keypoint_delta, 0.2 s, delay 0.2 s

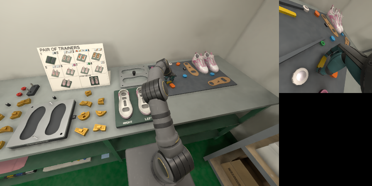R 235 550 616, 0 100 0, 92 0 39, 28, tips 13 11 105, 13 68 106, 5 37 56. Base. Head -12 48. Camera 1390, 0 74 67, 100 0 0

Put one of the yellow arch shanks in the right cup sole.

R500467500513500506486501494t501507500i500493499m500500499 B500500500
